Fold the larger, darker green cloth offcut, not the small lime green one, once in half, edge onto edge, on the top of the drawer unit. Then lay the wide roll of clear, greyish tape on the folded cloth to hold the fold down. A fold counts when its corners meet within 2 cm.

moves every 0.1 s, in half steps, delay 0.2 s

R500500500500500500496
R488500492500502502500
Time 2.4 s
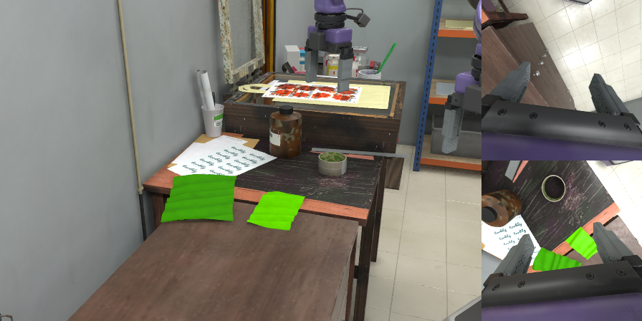C524 R546582536500600500557500418094e595476490 L589585432500600500557500418094e649500382

R469500478499508504494
R444500461497514507500
R425500447496518509492
R410502436496520511500e486532474
R398502428497524513492e484538473
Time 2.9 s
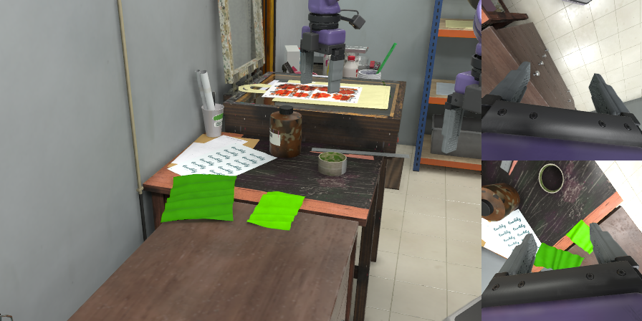C524 R540582531497600499552501415076e594478488 L589585432500600500557500418094e649500382

R393502423495526515500e482542473
R389500422496526517493e480548474
R389500422496526517500e476552477
R387500423495526515492e473554481
R387500423495526515500e470558486
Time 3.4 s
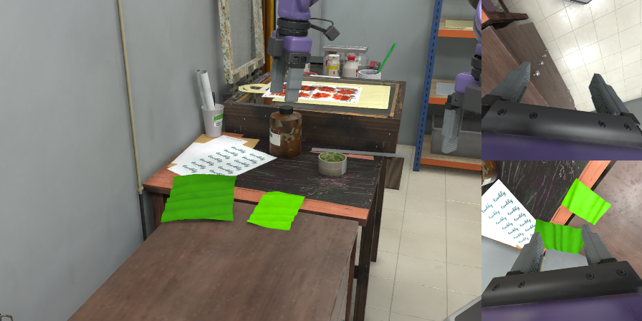C524 R520583517488599498537503407061e590487482 L589585432500600500557500418094e649500382

R387500425495526515492e469560490
R387500425494528518500e466564495
R389500424494528518494e465566500
R392500428496526517500e461566509
R401498434497522515496
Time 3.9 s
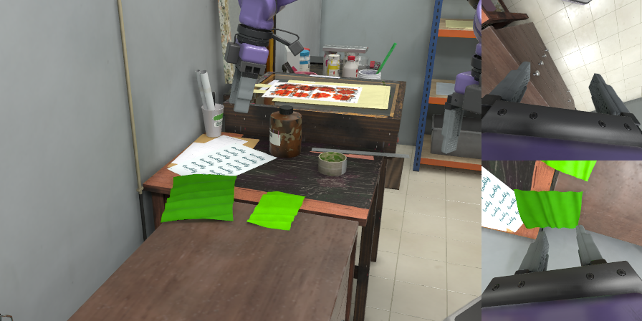C524 R492583498476597499515502401039e583500479 L589585432500600500557500418094e649500382

R414500443497520513500
R430500454496516511500
R452500470498512509500
R474498485
R489496496
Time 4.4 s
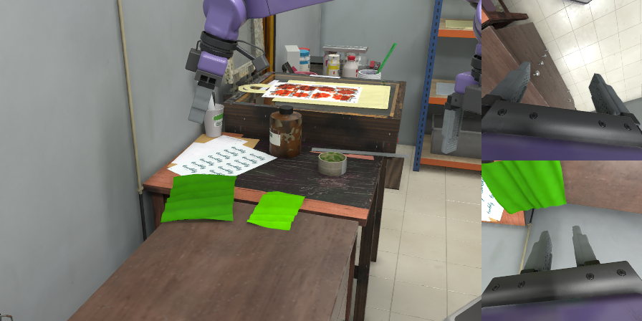C524 R473583485468595501499501400035e574515482 L589585432500600500557500418094e649500382

R498496498498500502500
R500498500
hold
hold
R500502500 L500502500
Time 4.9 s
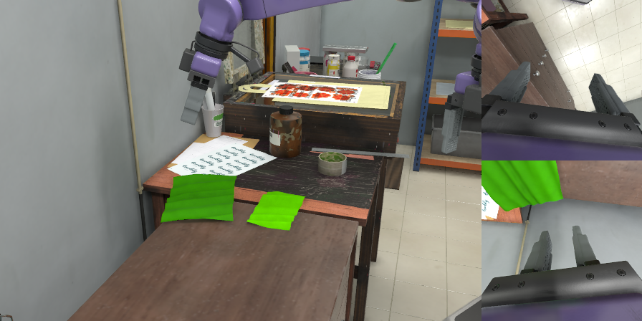C524 R471583484466594501498500400035e573517484 L589585432500600500557500418094e649500382

R500510500e498510502 L500510500e500512500
R500524500e498524502 L500524500e500524500
R500536500e500538500 L500536500e500538500
R500548500e500548500 L500548500e500546500
R500558500e500556500 L500558500e498554500
R500562502e498558500 L502562500e498558500
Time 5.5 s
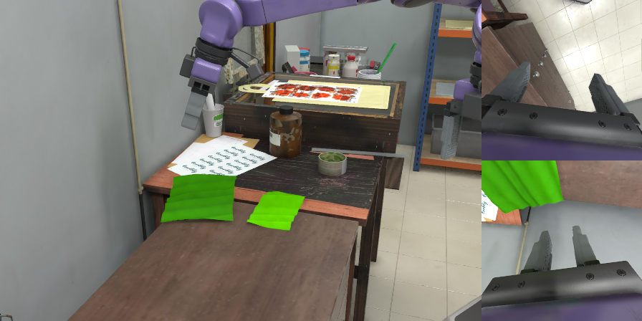C524 R471586484466594501498500400035e573520484 L589588432500600500557500418094e649503382

R500560502e498558500 L500560500e498558498
R500556500e500554500 L500556500e500554498
R500550500e500550500 L500550500e500550500
R500548498e500548500 L500548500e500548500
R500546500e500546500 L500546500e500548500
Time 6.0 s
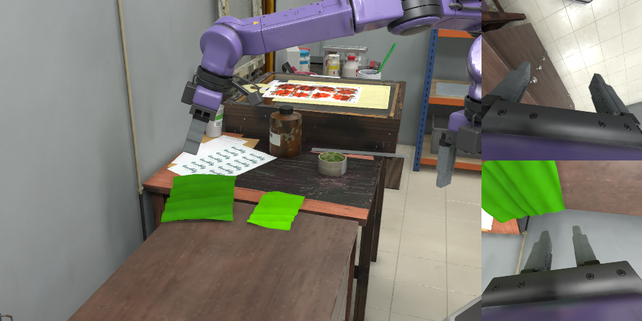C524 R471598484466594501498500400035e572533484 L589600432500600500557500418094e649516382

R500544500e500546500 L500546500e500546500
R500544500e500546500 L500544500e502546500
R500546500e500548500 L502546500e502548500
R500552500e500552500 L502552500e500552500
R500552500e500552500 L500554500e500552500
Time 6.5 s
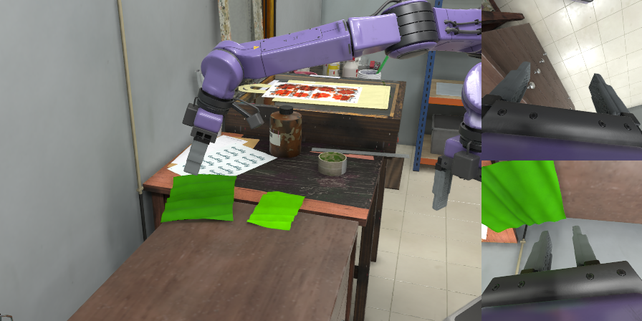C524 R471609484466594501498500400035e572543484 L589611432500600500557500418094e649526382

R500550500e500550500 L500552500e500552500
R500548500e500550500 L500548500e500550500
R500548502e500550500 L500548500e500548500
R500548502e500548500 L500548500e500548500
R500548500e500548500 L500546500e500548500
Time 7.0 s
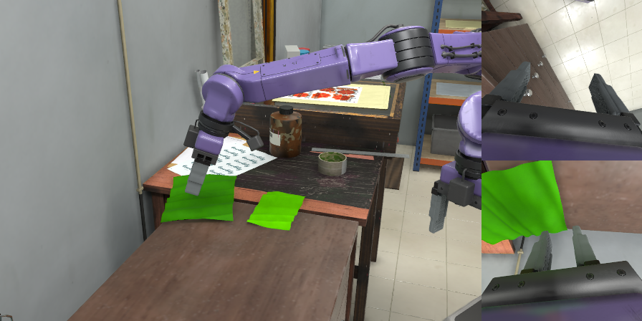C524 R471621484466594501498500400035e572555484 L589624432500600500557500418094e649538382

R500544500e500546500 L500542500e502546500
R500534500e502542500 L500534500e504542499
R502522500e502530500 L500524500e502530502
hold
hold
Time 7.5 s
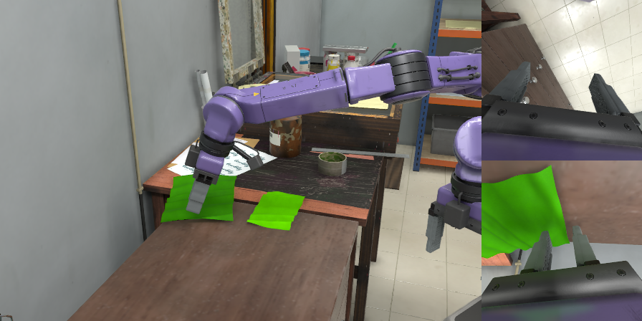C524 R471631484466594501498500400035e572565484 L589633432500600500557500418094e649548382

hold
R500502500
hold
hold
R500502500
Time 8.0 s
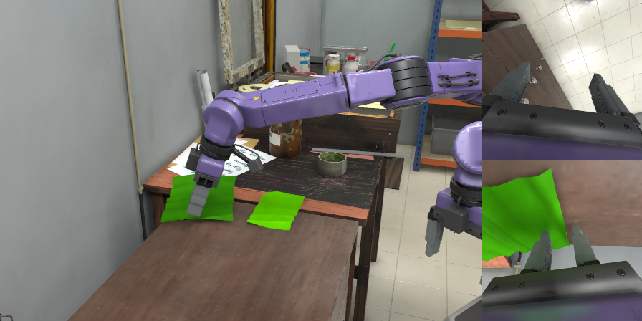C524 R471633484466594501498500400035e573567484 L589635432500600500557500418094e649550382

R502506500
R502510500
R502514500
R502514500
R500514500
R500514500
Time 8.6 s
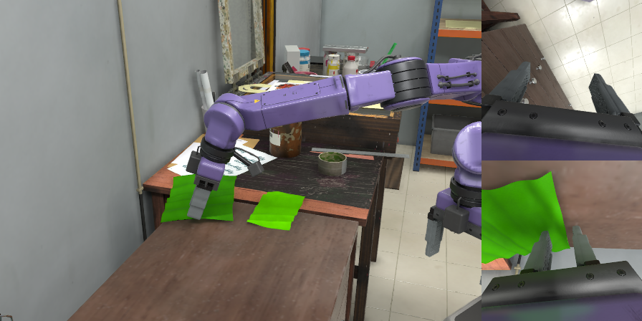C524 R471635484466594501498500400035e573568484 L589635432500600500557500418094e649550382

R500514500
R500514500
R500514500
R500514500
R500514500
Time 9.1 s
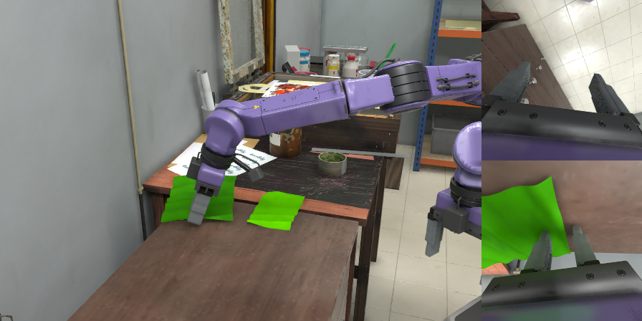C524 R471637484466594501498500400035e572569484 L589635432500600500557500418094e649550382

R500514500
R500500500
hold
hold
hold
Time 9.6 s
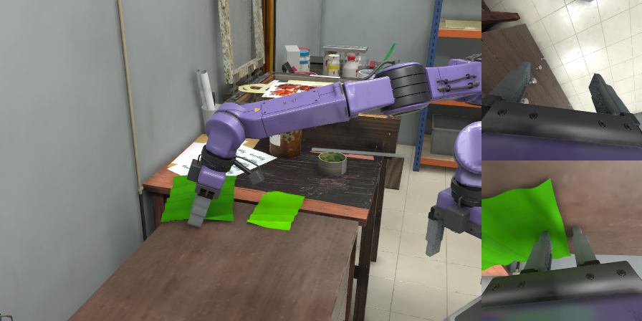C524 R471639484465594501498500400035e572570484 L589635432500600500557500418094e649550382

hold
hold
hold
R500506500
R500508500500500500465
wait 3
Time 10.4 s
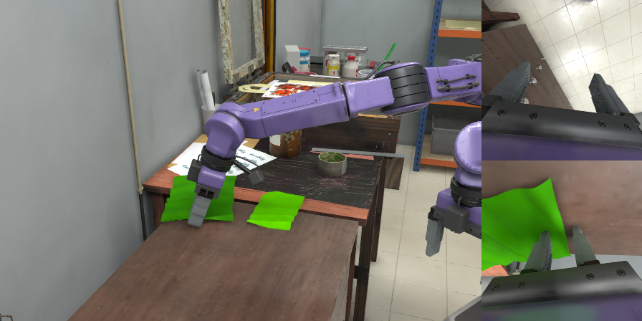C524 R471639484465594501498500400035e572570484 L589635432500600500557500418094e649550382

hold
hold
hold
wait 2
R498508500
hold
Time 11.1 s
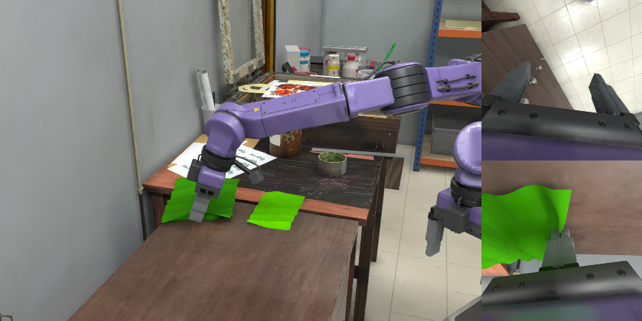C524 R471639484465594501498500400002e572570484 L589635432500600500557500418094e649550382

hold
R498500484
R497492466
R497488441
R498486427500498500500
R502490416500496500500
R502496416500494500500
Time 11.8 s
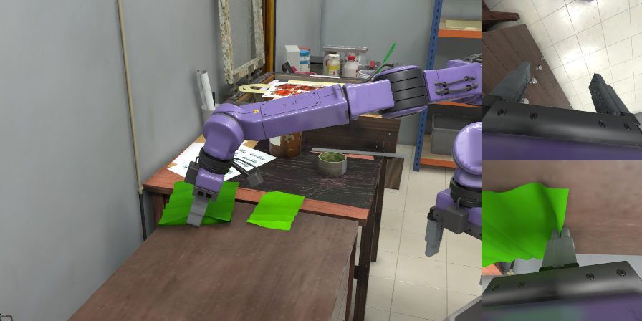C524 R471638477466594501498500400002e572571484 L589635432500600500557500418094e649550382

R505500419500492500500
R506498427498490500500
R510498436498490500500e490528512 Le500500500
R508498453498492500500e494522511
R511502465498494500500e495522505
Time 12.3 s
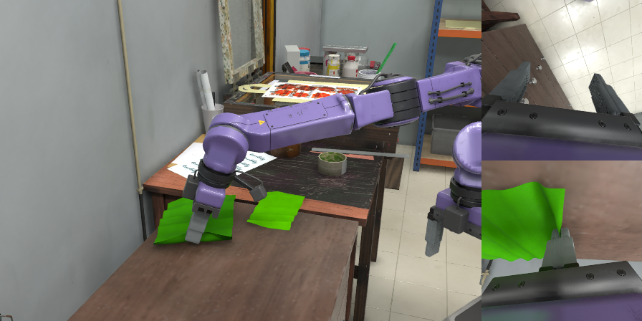C524 R472637461466594500502501400002e570577486 L589635432500600500557500418094e649550382

R508500470496494501500e497516503
R507498474e497514503
R505496474496494501500e498512509
R509500467496492499500e496512509 Le502504498
R519500447494486499500e503506497
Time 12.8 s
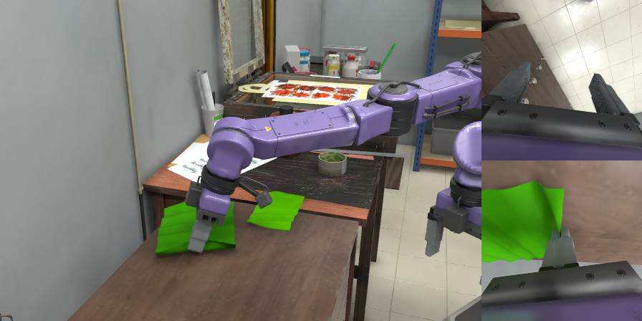C524 R474636452466594497507499400002e569581488 L589635432500600500557500418094e649549382

R532502430489482498500e512510479
R537498418485478499500e529516457
R542496419485474497500
R548496422485472497500
R550494430489474498500
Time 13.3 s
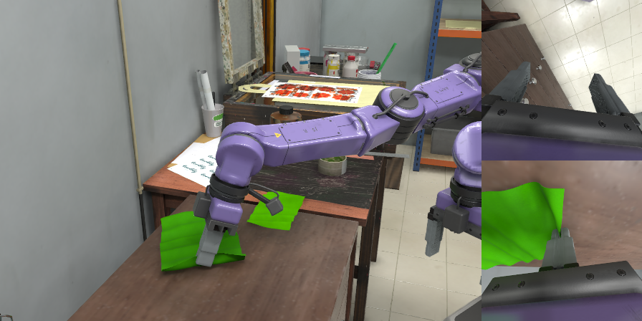C524 R479636439467594486519492402002e571584485 L589635432500600500557500418094e649550382

R545496443492478500500
R536498457496482499500
R520500477
hold
hold
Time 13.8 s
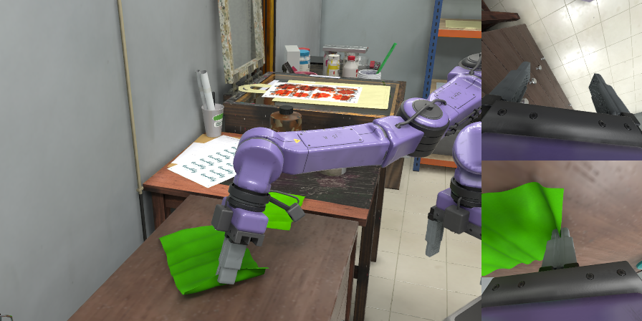C524 R489636425472593474536485408002e579586476 L589635432500600500557500418094e649550382

hold
R497480507496498499500
R495460515491498496500
R492436526485498495500
R489424533480498492500
R485418542476498493500
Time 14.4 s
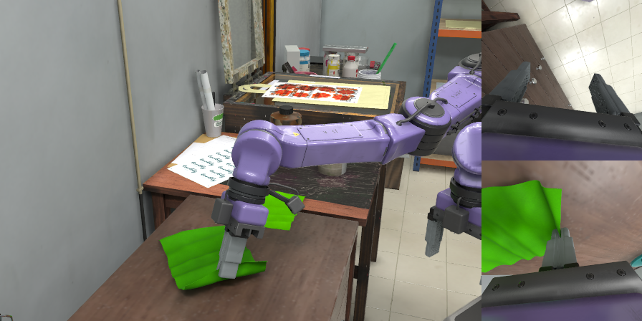C524 R488631426474592471537481409002e580585475 L589635432500600500557500418094e649550382

R481422551474498492500
R478430560473498490500
R476438567471498488500e465480538
R473450572469498488500e461488546
R472464576467500489500
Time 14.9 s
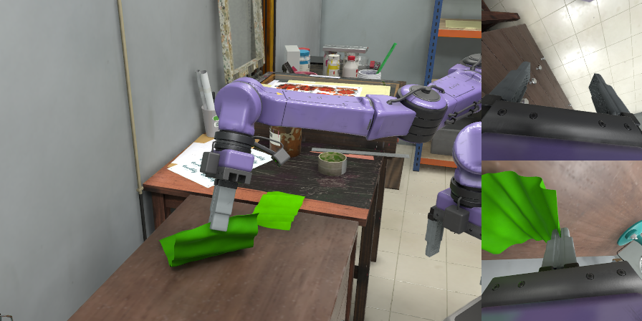C524 R485615437480586454536463415002e578580476 L589635432500600500557500418094e649550382

R470486578469500488500
R470506578473500490500
R474520567477500491500
R481522553482500494500
R490516531489500496500
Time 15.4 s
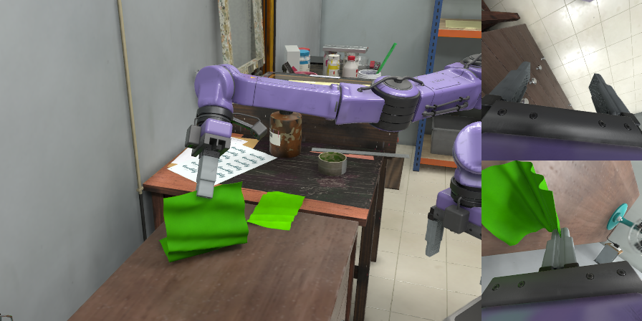C524 R479610452487576436533443425002e569578487 L589635432500600500557500418094e649550382

R497506513
hold
hold
R499514506495500497500
R499532515491500496500
R497550523484498493500
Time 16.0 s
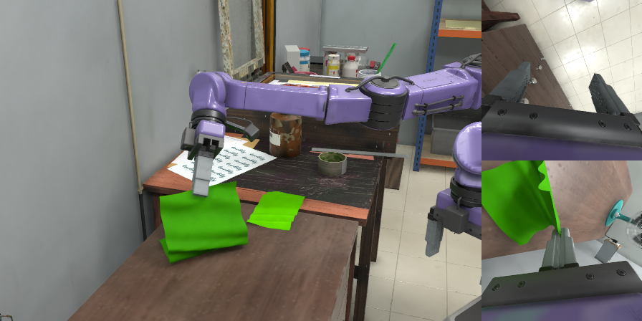C524 R476613459489571430531436430002e566579493 L589635432500600500557500418094e649550382

R495558526482498494500
R495558526482498494500
R497554521484500493500
R496552519489500494500
R497550515491500496500
